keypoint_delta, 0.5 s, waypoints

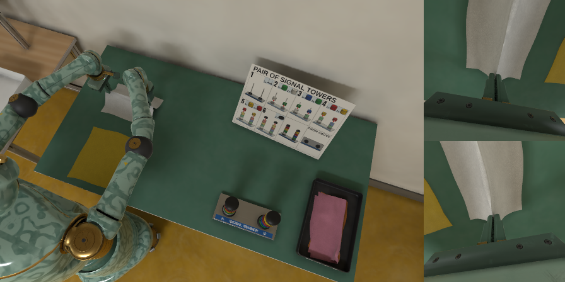R -290 1107 590, 1 100 0, 37 -1 93, 2. L -479 1111 669, 1 100 0, -37 0 -93, 2. Base. Camera 2005, 0 94 35, 100 0 0

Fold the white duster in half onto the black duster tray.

R490444495498501496502501504 L493445499496499496500500505 B500500500
